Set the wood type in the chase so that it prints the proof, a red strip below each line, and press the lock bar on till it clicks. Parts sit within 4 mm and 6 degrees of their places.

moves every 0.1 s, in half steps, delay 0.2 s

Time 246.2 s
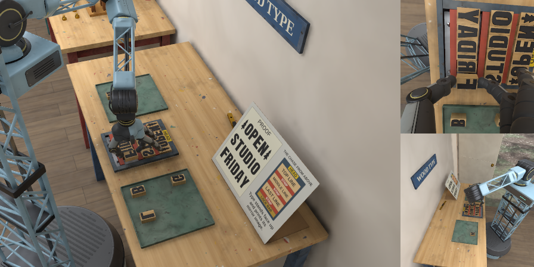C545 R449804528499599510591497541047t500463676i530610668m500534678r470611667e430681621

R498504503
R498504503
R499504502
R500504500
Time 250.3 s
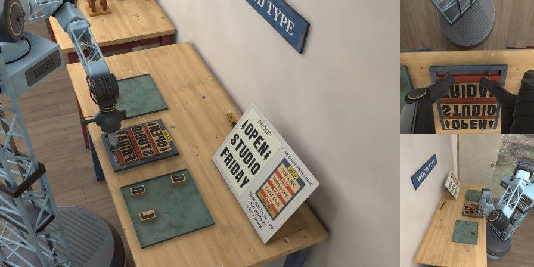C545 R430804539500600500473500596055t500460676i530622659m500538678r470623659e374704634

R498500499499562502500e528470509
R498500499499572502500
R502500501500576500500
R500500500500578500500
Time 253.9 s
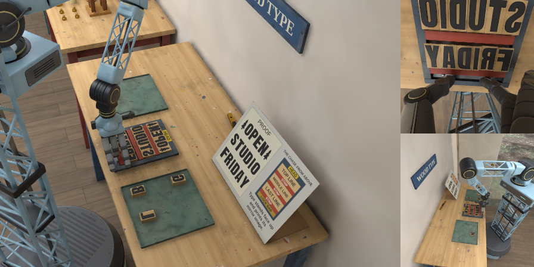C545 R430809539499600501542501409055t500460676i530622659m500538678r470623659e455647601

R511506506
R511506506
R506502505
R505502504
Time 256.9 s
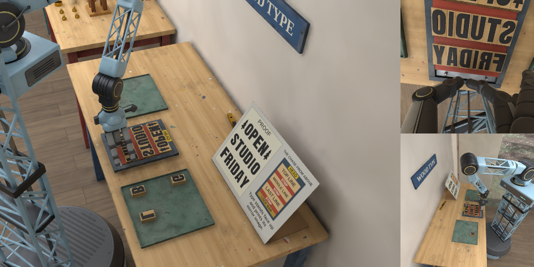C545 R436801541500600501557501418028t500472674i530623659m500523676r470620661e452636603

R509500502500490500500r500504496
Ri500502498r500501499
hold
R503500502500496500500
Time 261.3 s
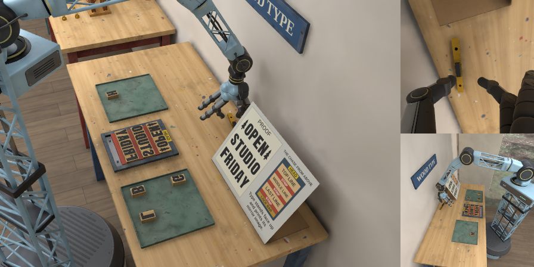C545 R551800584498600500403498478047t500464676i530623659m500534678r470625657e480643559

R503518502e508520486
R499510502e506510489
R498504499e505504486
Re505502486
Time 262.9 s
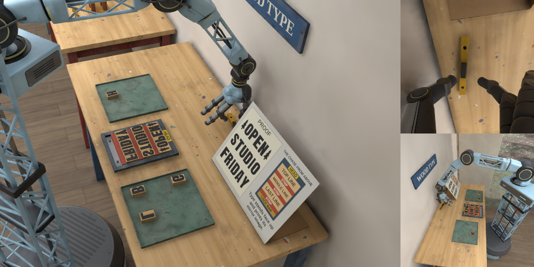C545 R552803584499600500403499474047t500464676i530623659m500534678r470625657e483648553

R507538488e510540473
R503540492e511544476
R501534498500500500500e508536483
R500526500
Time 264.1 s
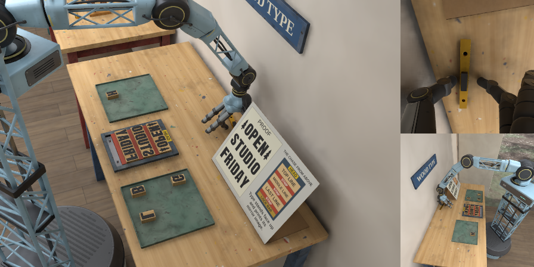C545 R554813582499600500403499476041t500466676i530622659m500530678r470625657e485659547

Rt500505500
Rt500503499i500502498m500495498
Rt500511497i500499501m500484495r500495504
Rt500517495i500495504m500476491r500493506
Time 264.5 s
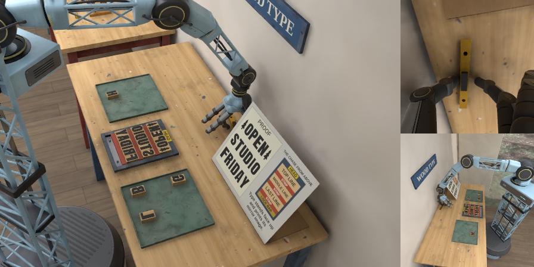C545 R554813582499600500403499476032t500470676i530622659m500525678r470625657e485659547

Rt500515496i500492506r500493506
Rt500497502i500505496m500512504r500504497
Rt500495502m500515505
Rt500495502m500517505
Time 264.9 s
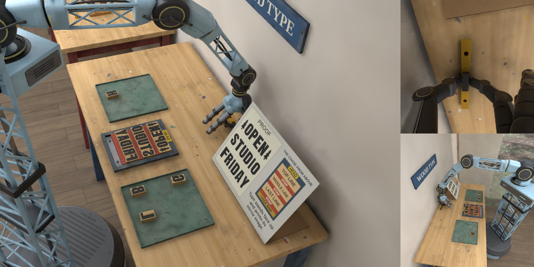C545 R554814582499600500403499476014t500476674i530616664m500513674r470618662e485659547

Rm500507502
R498502499t500494502m500502500e503504492
R494502498500498500500t500490501m500504499e504500485
R494502498500496500500t500485501m500507499e504500485
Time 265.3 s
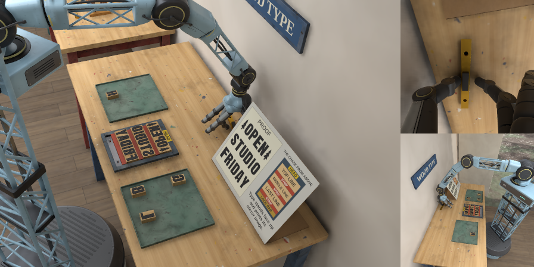C545 R554813582499600500403499476031t500474676i530623659m500528679r470624658e485659546

Rt500484500e501502496
R500502500t500486500
hold
hold
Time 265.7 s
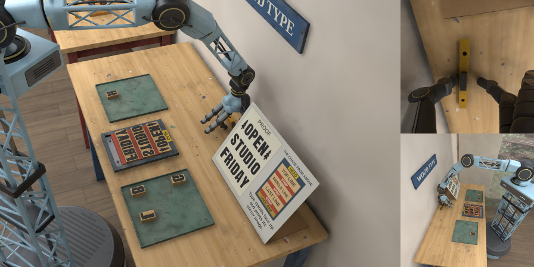C545 R553813582499600500403499474048t500462676i530623659m500534678r470624658e485658545

Rt500501500m500497500
Rt500508500m500495500
Rt500512500
Rt500512500m500495500
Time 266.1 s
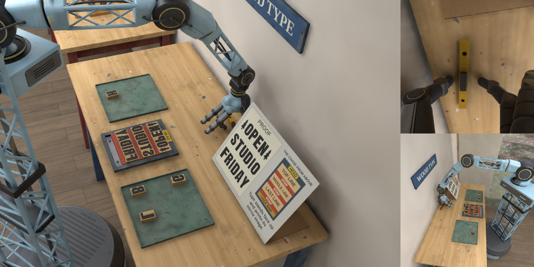C545 R553813582499600500403499474051t500458676i530623659m500532678r470624658e485658545

Rt500511500m500495500
Rt500505500
Rt500505500m500497500
Rt500505498i500501499m500492498r500499500
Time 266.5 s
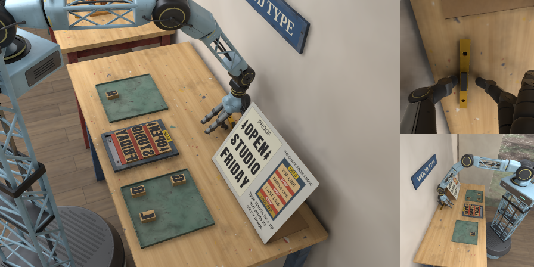C545 R553813582499600500403499474035t500469676i530623659m500527678r470624658e485658545

Rt500512496i500498502m500483494r500497503
Rt500517495i500494505m500476491r500493506
Rt500500501i500501499m500506502r500502498
Ri500505496m500512504r500505495
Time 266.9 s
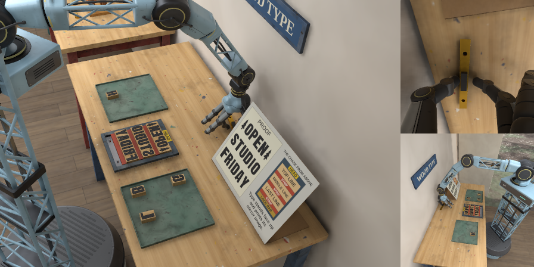C545 R553814582499600500403499474017t500475674i530621661m500515675r470620661e485659545

Rt500495502i500508493m500514504
Ri500505496m500507502
Ri500502498m500501500
R500502500499500502500t500493501m500501500
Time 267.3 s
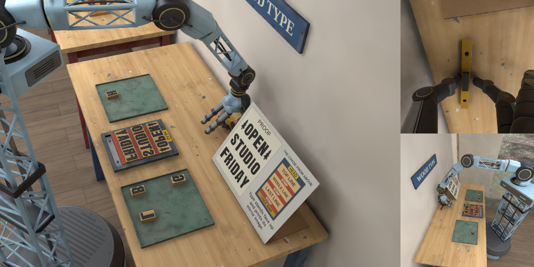C545 R553813582499600500403499474028t500474675i530624658m500526678r470624658e485658545

R501504498498500506500t500490501m500504500
R503504500497500510500t500489501
R503506500498500513500t500489501
R500508500497500510500
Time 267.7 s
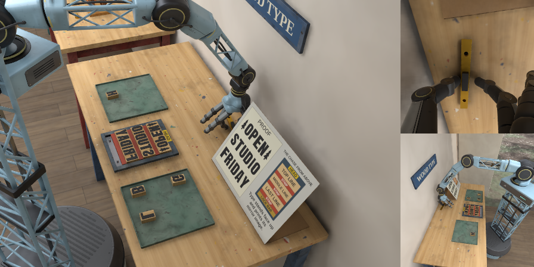C545 R553813582495600498404495474036t500470675i530625657m500529678r470625657e485661545

R500510500t500491502
hold
Rt500491502
hold
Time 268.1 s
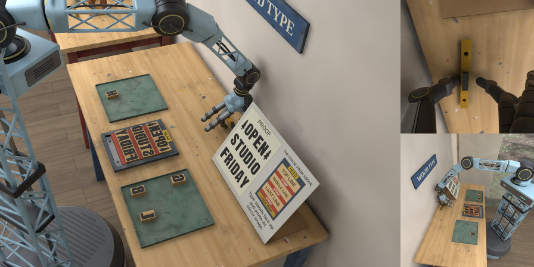C545 R553813582492600498404491474039t500468675i530625657m500531678r470625657e485664545

R500506500t500498502m500496500
R500498500t500503501m500493499
R501492498t500508501m500490500
Rt500511500m500489500
R500494500t500512500m500489500
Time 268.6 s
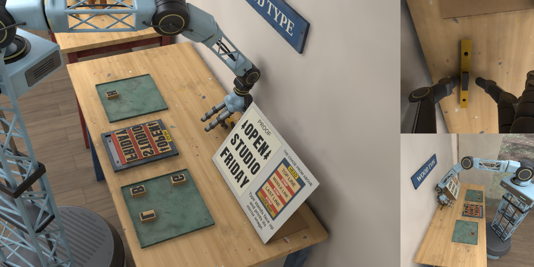C545 R553813582491600497404491474034t500469676i530625657m500526678r470625657e485663545

Rt500510500m500495500
Rt500501500
Rt500502498i500498502m500496498r500498502
Rt500502498i500495505m500494497r500496504
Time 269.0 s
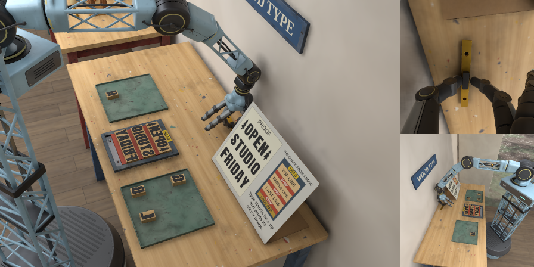C545 R553812582491600497404490474013t500480676i530625657m500516678r470625657e485662545

Rt500505498i500494505m500492497r500494505
R500500500t500506499m500492498r500492506
Rt500506498i500497502m500492497r500492506
Rt500507498i500499501m500491497r500492506
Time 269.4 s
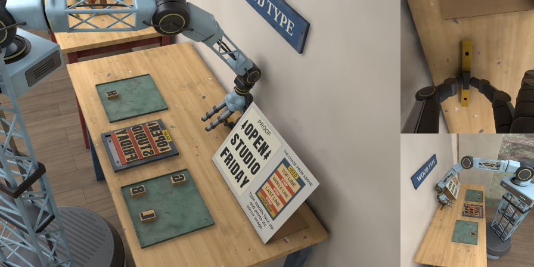C545 R553812582491600497404490474010t500480675i530616664m500514677r470618662e485663545

Ri500500499m500489496r500493505
Rt500508497i500500499m500488495r500492505
R500494500t500509497i500499501m500487495r500492505
R500480500i500492505m500486494r500492505
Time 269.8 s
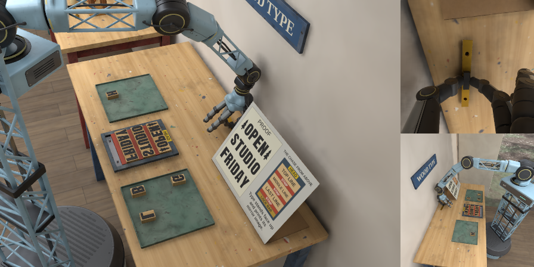C545 R553812582491600497404490474009t500481675i530613666m500513677r470611668e485663545

R495460506t500510496i500492505m500485494r500492504
R483440520t500511496i500496503m500484493r500493504
R465438524500510500500r500494503
R440454508500532500500
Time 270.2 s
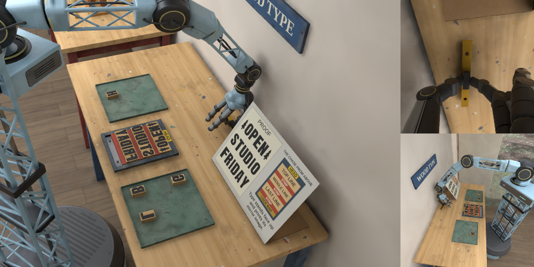C545 R552807583491600497404491474009t500481676i530603673m500513677r470601673e485655545

R418474484499552502500
R403488466500564503500i500500499r500498501
R398494459500572503500
R395498457499576502500
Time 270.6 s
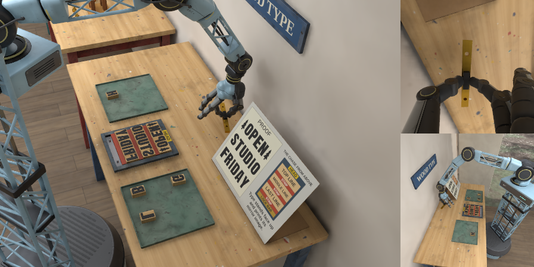C545 R538798583491600500400491502009t500481676i530609670m500513677r470597675e483636545

R395498457499574502500i500494504r500499500
R395496457500574503500i500492505
R396496455500574503500
R396496455499574502500i500498501
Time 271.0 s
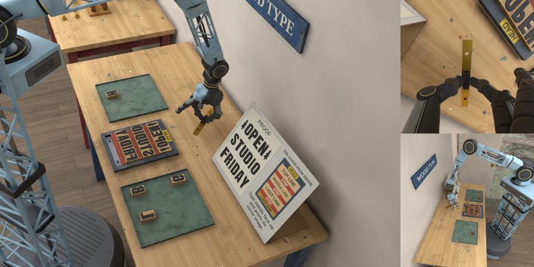C545 R513798573493600506421491560009t500481676i530603673m500513677r470595676e480623545

R395498457499574502500i500499500
R397498458498572503500
R395498457499572504500
R397496458500572503500i500497501
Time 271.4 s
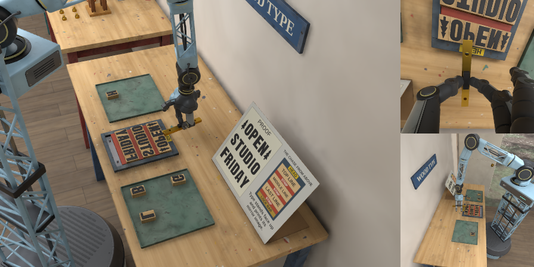C545 R493798564496600509459491591009t500481676i530600674m500513677r470595676e478616543

R395498457499572502500e513504425
R394498459499574502500i500496501e517518406
R392498457499574502500e518532391
R394498459502574501500e517546380
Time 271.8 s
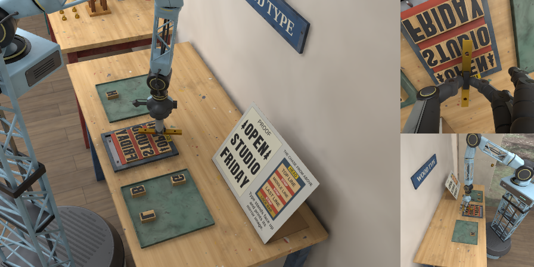C545 R471798555501600509513491599009t500481676i530597675m500513677r470595676e480616528

R394498459502574501500e513564368
R395498460500572500500
R400498461500570500500
R411502466502562501500e492596380
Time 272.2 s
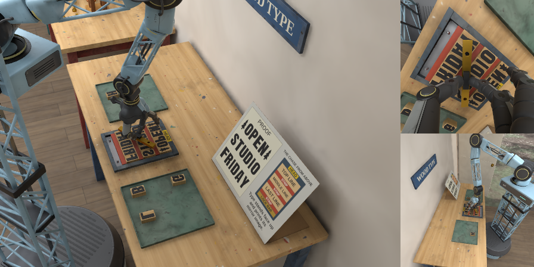C545 R448798546505600507564491576009t500481675i530595676m500513677r470595676e483629501

R432508474502548501500e490586406
R461518486500526500500e495566449
R485522496499510502500
R497518500
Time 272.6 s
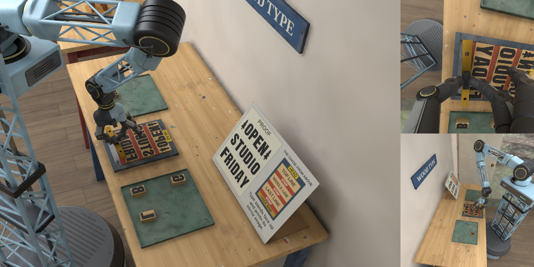C545 R431800539508600505590491543009t500481676i530595676m500513677r470595676e482647481

R500510500500500500500
R498506499
R500504500
R500502500
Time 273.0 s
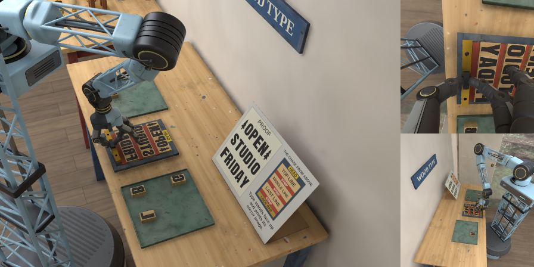C545 R431804539508600505591491541009t500481676i530595676m500513677r470595676e483651481

R500500500
hold
hold
R502502501500502500500
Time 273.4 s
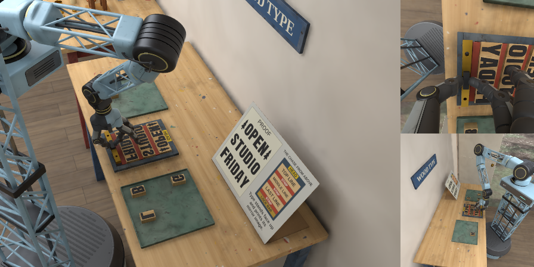C545 R431804539508600505591491541009t500481676i530595676m500513677r470595676e483651481

R503508500
R503508500
R501504498
R500502500
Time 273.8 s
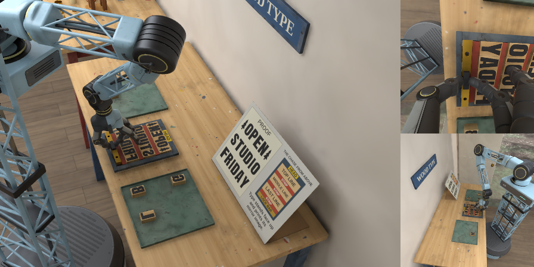C545 R431806539508600504591491540009t500481676i530595676m500513677r470595676e483652481

R500502500
R499504502
R499504502
R498504499
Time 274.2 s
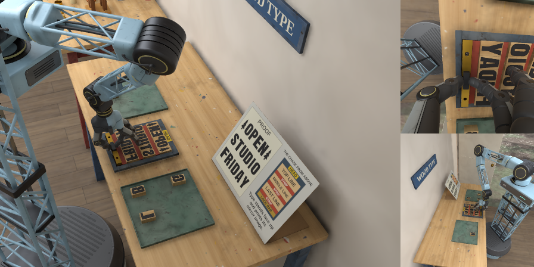C545 R431807539508600504591491540009t500481676i530595676m500513677r470595676e483653481

R498506499
R500504500
hold
hold
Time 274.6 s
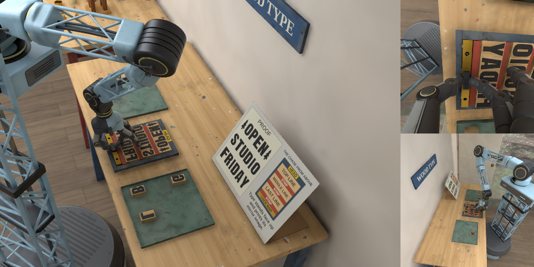C545 R431808539508600504591491540009t500481676i530595676m500513677r470595676e483655481

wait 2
R500502500t500506498m500492497
Rt500501500m500499500
Rt500499500m500501500
R500498500
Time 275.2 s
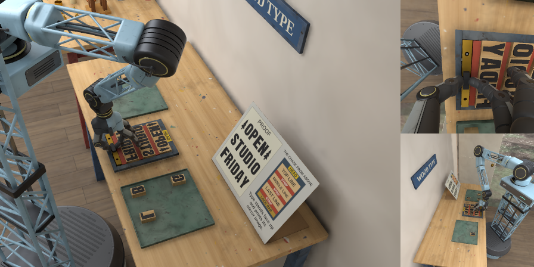C545 R431809539508600504591491540009t500481675i530595676m500513678r470595676e483655481

R498486499t500498500m500500499e498488496
R494474498499500502500t500498500i500502499m500501499r500502499e497478498
R480476493496500505500t500497500i500510495m500505500r500510495
R471488489494500508500i500519490r500516491
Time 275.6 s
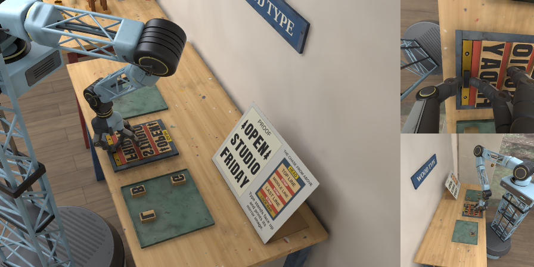C545 R431807538508600504591491540011t500480675i530595676m500514677r470595676e483652481

R479504492495500506500t500499500i500518490m500505501r500517490
R491516496i500515490r500515490
R497520498i500512491r500512492
R500516500i500509493r500509493
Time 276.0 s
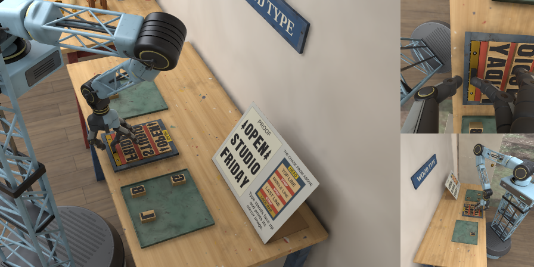C545 R426806537504600501591496540019t500477676i530615665m500520678r470613666e484652483

R500518500i500506495r500507495
R498520499e501518498
R496520499m500502503e501520498
R496516499m500503504e502514501
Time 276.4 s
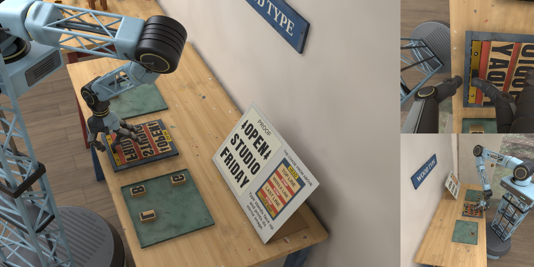C545 R427807537505600502591495540018t500477676i530624658m500519675r470624658e484654483

R497516500499500504500m500503505e500512503
Re502508504
Rm500504506
R496514499t500496500m500509506
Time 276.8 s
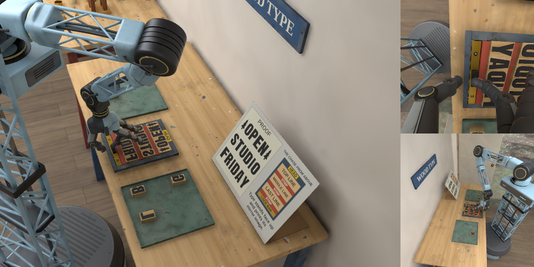C545 R427807537504600502591495540018t500477676i530624657m500518675r470624658e483655482

R496504499t500493500m500515506
R497488500t500490500m500521505r500500499
R503466502t500488500m500526504
R509444504t500488500m500519500r500501499e496428512
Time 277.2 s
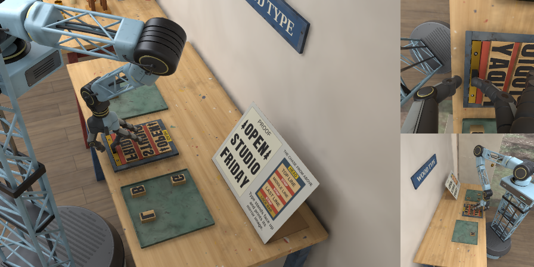C545 R426806536504600502591496540025t500473676i530624657m500522678r470624658e483653483

R521434508t500491500m500505497e491412516
R530436513m500497497e489404524
R534442515m500495498e487406528
R532450517e485416526
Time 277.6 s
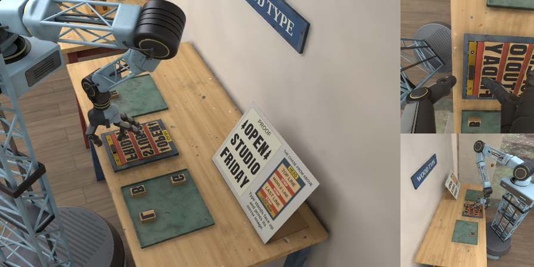C545 R429795538503600501591496540058t500461676i530624657m500543679r470625657e482635486

R523462509
R515478506
R508494503
R502504501
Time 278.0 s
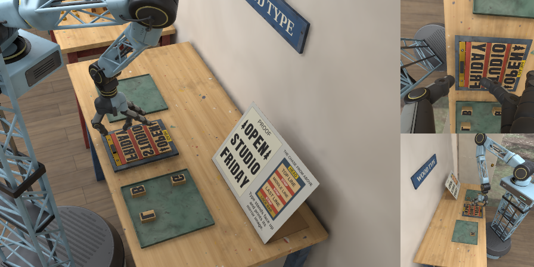C545 R436785541503600501591497540056t500460676i530624657m500539678r470625657e479621491

R500506500
R500504500
hold
hold
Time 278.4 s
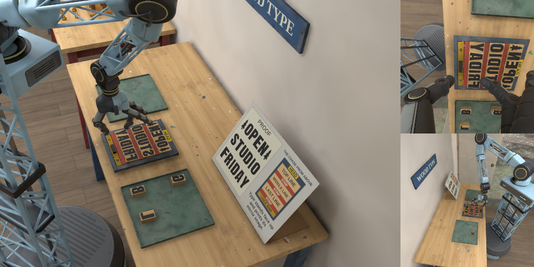C545 R436785541503600501591497540056t500460676i530624657m500539678r470625657e480622491

hold
hold
hold
hold
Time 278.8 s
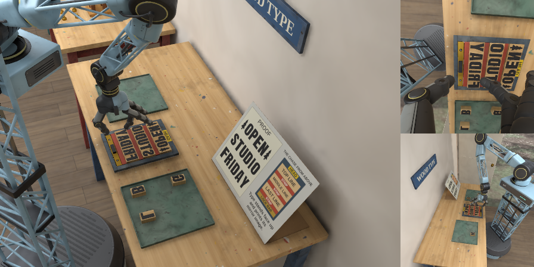C545 R436785541503600501591497540056t500460676i530624657m500539678r470625657e480622491

hold
hold
hold
hold
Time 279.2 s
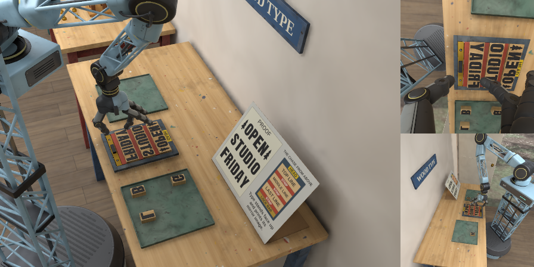C545 R436785541503600501591497540056t500460676i530624657m500539678r470625657e480622491

done
